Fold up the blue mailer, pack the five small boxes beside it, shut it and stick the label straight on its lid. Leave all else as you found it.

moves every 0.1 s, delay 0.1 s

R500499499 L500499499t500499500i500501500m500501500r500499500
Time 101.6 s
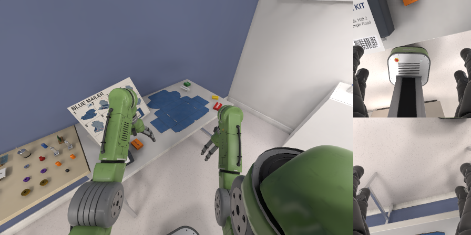C544 R551650343500600500409500459126t518426647i518574647m482574647r482426647e540615271 L452630343500600500591500541126t518574647i518426647m482426647r482574647e450595271 E476543

R501499507t500506500i500494500m500494500r500506500 L500499500t500494500i500506500m500506500r500494500
R503499521t500512500i500489500m500489500r500511500 L499500501t500488500i500512500m500512500r500488500
R504499529t500511500i500489500m500489500r500511500 L499500503t500489500i500512500m500512500r500488500
R504499529t500509499i500490499m500490499r500510499 L500499504t500491500i500510500m500510500r500490500
R502499521t500500501i500494501m500494501r500506501 L500499502t500499501i500506501m500506501r500494501e500497503
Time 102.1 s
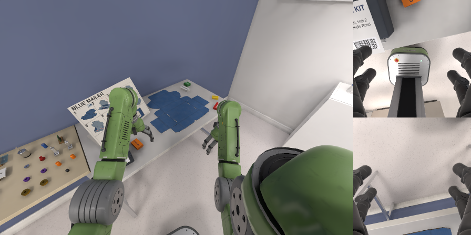C544 R553650352500600499409499459108t518438647i518562647m482562647r482438647e541614280 L452630344500600500591500541107t518562647i518439647m482439647r482561647e450595272 E476543

Rt500514503i500474502m500474502r500526502 Lt500485502i500526501m500526501r500474501e500498501
R500498499t500498500i500499500m500499500r500501500 Lt500502500i500501500m500501500r500499500
Rt500500499 Lt500500499
Rt500496498 Lt500505498i500488498m500488498
hold
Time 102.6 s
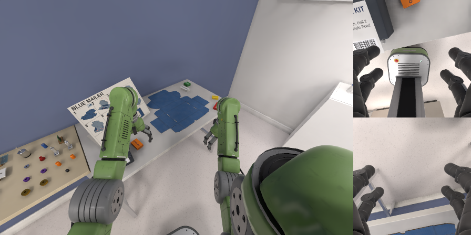C544 R553650356500600500409500459097t518441647i518554648m482554648r482446648e542614285 L452630345500600500591500541097t518558647i518446648m482446648r482554648e450595272 E476543

L500499500
R500495499e500496501 L500495499i500499500m500499500e500494500
R500488499e500489501 L499489498e500488500
R499481498e500483501 L499482498e500482501
R499476498e500478501 L499476498e500478501
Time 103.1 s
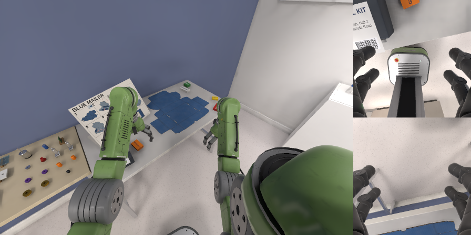C544 R553650356500600500409500459099t518442647i518557647m482557647r482443647e542615285 L452631345500600500591500541100t518558647i518442647m482442647r482557647e450595272 E476543

R500471498e500473501 L500471498e500473501
R500471499e500473501 L500472499e500473501
R499476499e500477501 L500476499e500477501
R499479499e500480501 L499479499e500480501
R499480498e500481501 L499480498e500481501
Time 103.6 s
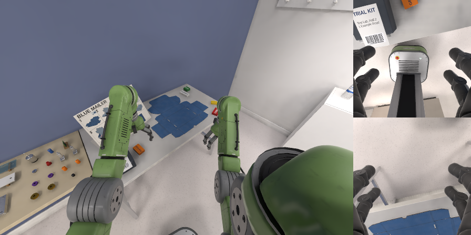C544 R553648356500600500409500459099t518442647i518557647m482557647r482443647e542614285 L452629345500600500591500541100t518558647i518442647m482442647r482557647e450594272 E476543

R499480498e500481501 L499480498e500481501
R500480499e500481501 L499480498e500481501
R500480499e500481501 L500480499e500481501
R499480498e500481501 L500481499e500481501
R499482498e500483501 L500482498e500482501
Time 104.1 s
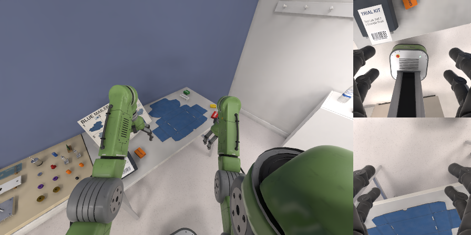C544 R553648356500600500409500459099t518442647i518557647m482557647r482443647e542613285 L452629345500600500591500541100t518558647i518442647m482442647r482557647e450593272 E476543

R500486499e499486500 L499486498e499486500
R500492499e500492500 L499493498e499493500
hold
hold
hold
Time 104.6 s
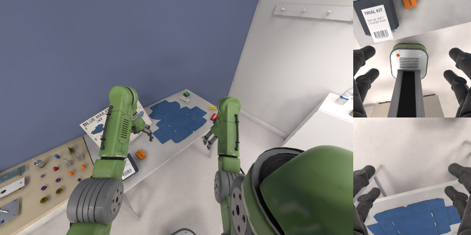C544 R553649356500600500409500459099t518442647i518557647m482557647r482443647e542613285 L452630345500600500591500541100t518558647i518442647m482442647r482557647e450593272 E476543

hold
hold
B501498501
B502493502
B503486504
B504480506
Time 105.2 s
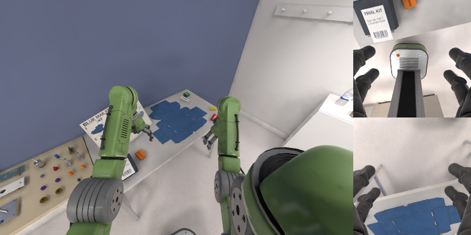C544 R554648357500600500409500459099t518442647i518557647m482557647r482443647e543613285 L452629345500600500591500541100t518558647i518442647m482442647r482557647e450593272 E476543

B506474507
B508468509
B509463511
B510459512
R500500499 B511455513
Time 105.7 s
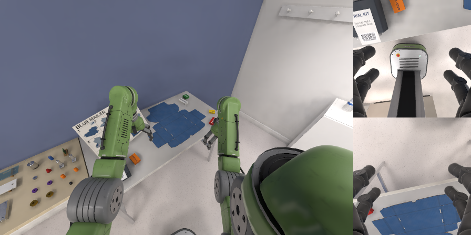C544 R553649356500600500409500459099t518442647i518557647m482557647r482443647e542613285 L452629345500600500591500541100t518558647i518442647m482442647r482557647e450593272 E476543

B512451514
B512447516
B513444516
B514442517
B515440517
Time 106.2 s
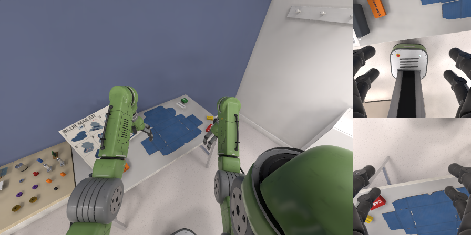C544 R553649356500600500409500459099t518442647i518557647m482557647r482443647e540613283 L452629345500600500591500541100t518558647i518442647m482442647r482557647e448593271 E476543

B515439518
B515439518
B515439518
L499499498 B514440517
B514442517
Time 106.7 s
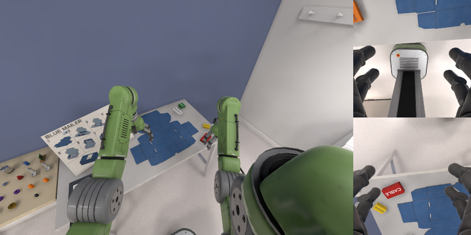C544 R553649356500600500409500459099t518442647i518557647m482557647r482443647e542613285 L452629345500600500591500541100t518558647i518442647m482442647r482557647e449593272 E476543

B513445516
B513447515
B512450514
B511455514
B510460512
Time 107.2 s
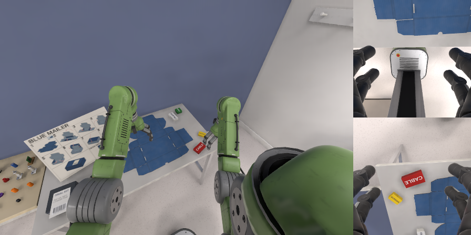C544 R553649356500600500409500459099t518442647i518557647m482557647r482443647e540613282 L451629344500600500591500541100t518558647i518442647m482442647r482557647e447593270 E476543

B509464510
B507469509
B506474508
B505480506
B503486504
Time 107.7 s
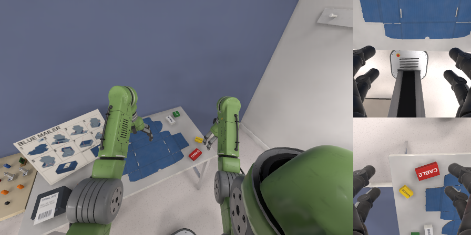C544 R553649356500600500409500459099t518442647i518557647m482557647r482443647e541613283 L451629344500600500591500541100t518558647i518442647m482442647r482557647e448593271 E476543

B501493502
hold
hold
hold
hold
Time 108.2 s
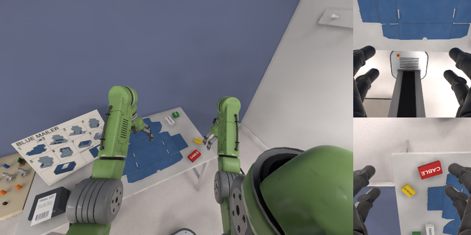C544 R553649356500600500409500459099t518442647i518557647m482557647r482443647e542613284 L452629344500600500591500541100t518558647i518442647m482442647r482557647e450593272 E476543

hold
E501501
E517510
E545526
L498499497 E573543
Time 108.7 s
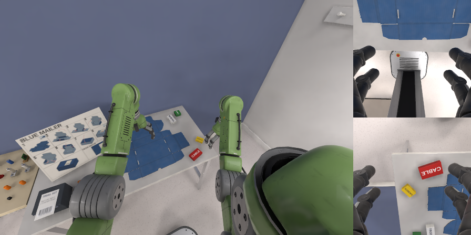C545 R558649354500600500407500462099t518442647i518557647m482557647r482443647e544613283 L456629346500600500593500538100t518558647i518442647m482442647r482557647e451592274 E478545

E586552
E577546
E550530
hold
hold
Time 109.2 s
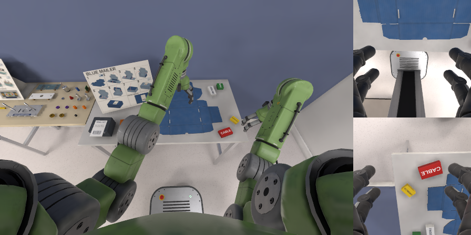C557 R599644328500600500400500497099t518442647i518557647m482557647r482443647e561608267 L501624357500600500600500503100t518558647i518442647m482442647r482557647e471588290 E498557

hold
hold
hold
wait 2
L497500500501500501500
L493503503502499503500
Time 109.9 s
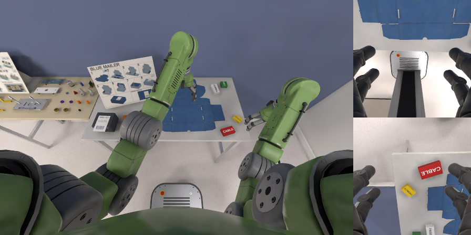C559 R602644325500600500400500500099t518442647i518557647m482557647r482443647e562608265 L504624357500600500600500500100t518558647i518442647m482442647r482557647e472587292 E500558

L487506507503499506500
L481508512504499510500
L475509516506499513500
L470510519508498516500
L465509522510499520500
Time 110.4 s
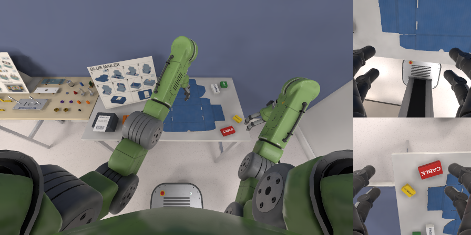C559 R601644325500600500400500500099t518442647i518557647m482557647r482443647e562608265 L494628364482598507598518502100t518558647i518442647m482442647r482557647e473589293 E500558

L460506524512500523500
L457502527513500526500
L456496529514501529500
L458489530515504531500
L462482531516507534500
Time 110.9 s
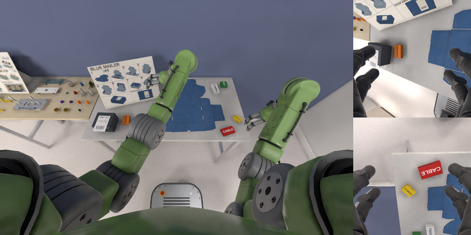C559 R601644325500600500400500500099t518442647i518557647m482557647r482443647e562608265 L471629380441576527580559511100t518558647i518442647m482442647r482557647e474595294 E500558

L469475531516509536500
L480469532516512538500
L494465531515515540500
L510464530514519542500
L528468528511522543500
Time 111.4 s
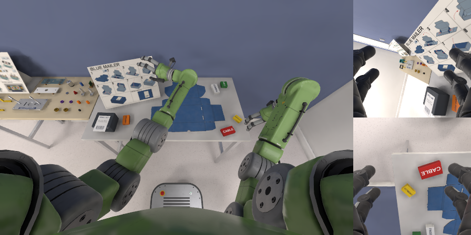C559 R602644325500600500400500500099t518442647i518557647m482557647r482443647e562608265 L460612398418512556528594521100t518558647i518442647m482442647r482557647e476604295 E500558

L546477526508525543500
L562490522504528544500
L570507518500529545500
L557522518495525545500
L523532524491517546500
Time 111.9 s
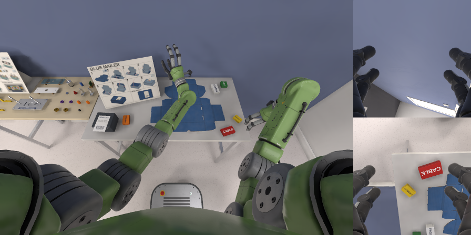C559 R601644325500600500400500500099t518442647i518557647m482557647r482443647e562608265 L491605412468457585463588531100t518558647i518442647m482442647r482557647e476612293 E500558

L491542529487510547500
L482548528483507545500
L497546522481508540500
L515540515480509535500
L521536510480509533500
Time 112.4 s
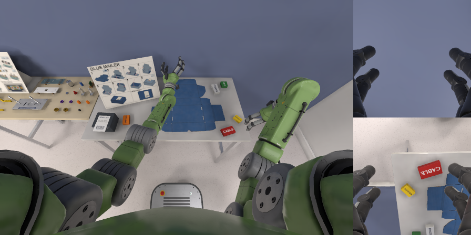C559 R602643325500600500400500500099t518442647i518557647m482557647r482443647e562608264 L495629427515477596413543524100t518558647i518442647m482442647r482557647e465616296 E500558

L517537505480508532500
L508538501480507531500
L498538498480505530500
L488535495481503529500
L483532492482502528500
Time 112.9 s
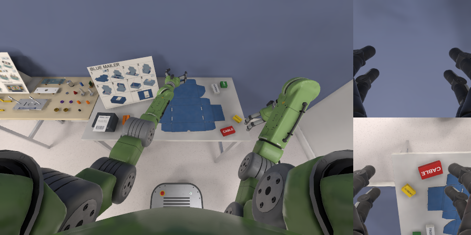C559 R602644325500600500400500500099t518442647i518557647m482557647r482443647e562608265 L499651429525525593404496527100t518558647i518442647m482442647r482557647e464608300 E500558

L478528490482501527500
L473523489483500525500
L469518488484499523500
L468514486486498522500
L468510486487497521500
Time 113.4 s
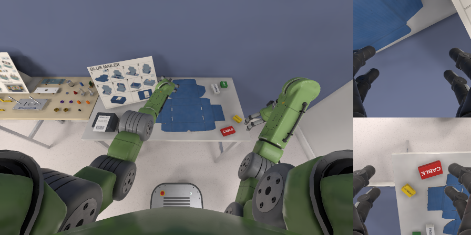C559 R602644325500600500400500500099t518442647i518557647m482557647r482443647e562608265 L484666423505560580415461535100t518558647i518442647m482442647r482557647e464601303 E500558

L469507486488497519500
L471502487489497517500
L473501487490496515500
L476498488492497512500
L480498489493497510500
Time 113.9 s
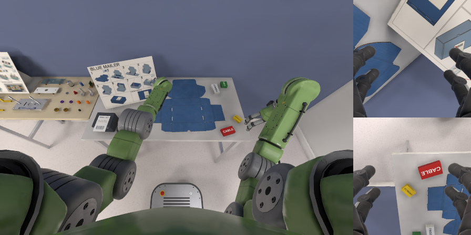C559 R602644325500600500400500500099t518442647i518557647m482557647r482443647e562608265 L468669416479573565429443541100t518558647i518442647m482442647r482557647e463599303 E500558

L484497491494497508500
L488497493496498506500
L492498495498499504500
L496499497499499502500
hold
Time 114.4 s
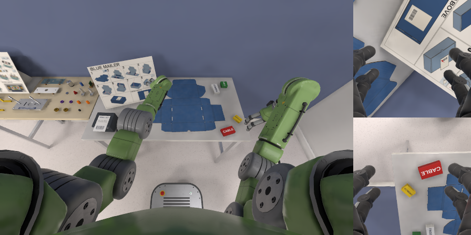C559 R602644325500600500400500500099t518442647i518557647m482557647r482443647e562608265 L460669412468574559435438543100t518558647i518442647m482442647r482557647e463598303 E500558

hold
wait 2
L499498498
hold
L498499498
hold
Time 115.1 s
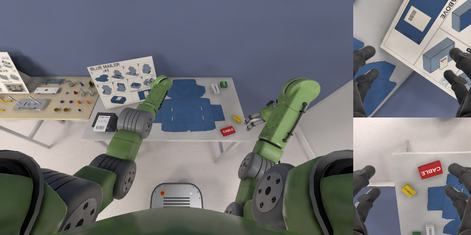C559 R602644325500600500400500500099t518442647i518557647m482557647r482443647e562608265 L460668412468574559435438543100t518558647i518442647m482442647r482557647e463598303 E500558

L499499498
hold
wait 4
R501500498499499499500
R505503497498497496500
R509506495496494494500
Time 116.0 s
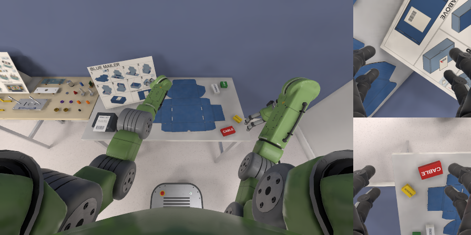C559 R602644325500600500400500500099t518442647i518557647m482557647r482443647e562608265 L460668412468574559435438543100t518558647i518442647m482442647r482557647e463598303 E500558

R514508493494491492500
R519509492492489489500
R523509492490486487500
R527509491488483485500
R530507491485480483500e498512505 Le500500503
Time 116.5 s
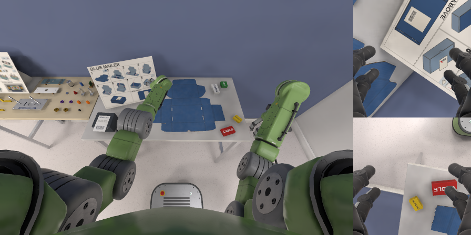C559 R610648322516598490402514484099t518442647i518557647m482557647r482443647e562610266 L460668412468574559435438543100t518558647i518442647m482442647r482557647e463598303 E500558

R533503493482477481500e498512505
R535498496479475480500e497512506 Le500500501
R535494501476473479500e497514506 Le500499502
R535488507472470478500e496513506
R531483515468468477500e495514505 Le500500501
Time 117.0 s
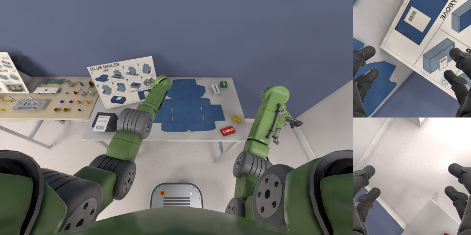C559 R632649319558577472431528433100t518442647i518558647m482557647r482443647e561616269 L460668412468574559435438543100t518558647i518442647m482442647r482557647e463598303 E500558

R526478524465467476500e494516504 Le500499502
R519474534462466474500e494515504 L499499499
R508474545459465474500e493516503 Le500501501
R497477556458465474500e493515503 Le500499502
R486482565461466474500e494510503
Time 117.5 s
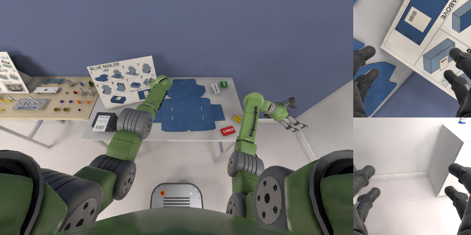C559 R645636335596525486490483402100t518442647i518558647m482558647r482443647e558623271 L460668412468574559435438543100t518558647i518442647m482442647r482557647e463598303 E500558

R474492570464466476500e494508503
R463499574464465476500e495508502 Le500500501
R455495576463465472500e496505505
R449483576462468466500e498503509 Le500498502
R443477575462470459500e500501513
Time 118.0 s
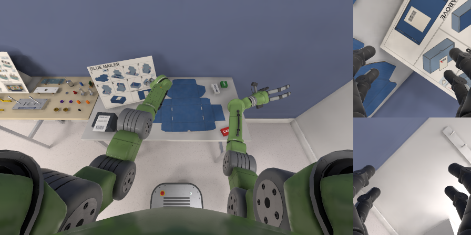C559 R631630376589489543517419443100t518442647i518558647m482558647r482443647e556627274 L460668412468574559435438543100t518558647i518442647m482442647r482557647e463598303 E500558

R438480570463472455500e501499514 Le500499502
R433492562463474453500e501498514
R433501552465476452500e501498514 Le500499502
R436513543466477451500e501498515
R441522534468478452500
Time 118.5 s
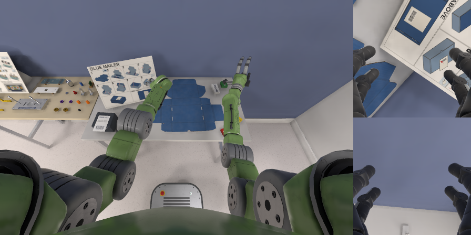C559 R596624414541482589452412505100t518442647i518558647m482558647r482443647e555626282 L460668412468574559435438543100t518558647i518442647m482442647r482557647e463598303 E500558

R449530525470480453500e500497515
R457533517471481454500e500496515 Le500499502
R465535509473481456500
R475535502474482458500
R484534497475483461500
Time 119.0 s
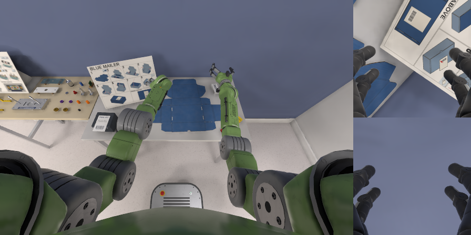C559 R570642428505518598401488507100t518442647i518558647m482558647r482443647e555624289 L460668412468574559435438543100t518558647i518442647m482442647r482557647e463598303 E500558

R492531494477484464500e499494514 Le500499502
R497529490479485467500e499495513
R502524489481487471500e499493512
R505520488482489474500e499493511
R507515487484490477500e499495511 Le500500502
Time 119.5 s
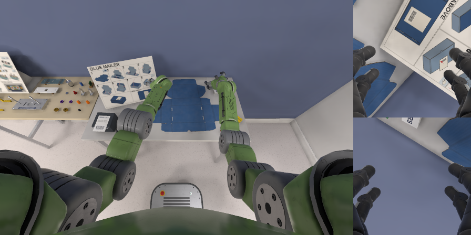C559 R566660424503556583417548471100t518442647i518558647m482558647r482443647e554622295 L460668412468574559435438543100t518558647i518442647m482442647r482557647e463598303 E500558

R508511488486492481500e499494509
R508507490488494484500e499493509
R507506490490495487500e499495507
R505503492492496491500e500497506 Le500499502
R503501495495497494500
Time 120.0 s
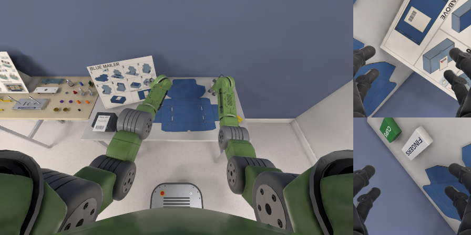C559 R570667418513571569442562447100t518442647i518558647m482558647r482443647e553620298 L460668412468574559435438543100t518558647i518442647m482442647r482557647e463598303 E500558

R501500498
hold
hold
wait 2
R499498498
R499497497
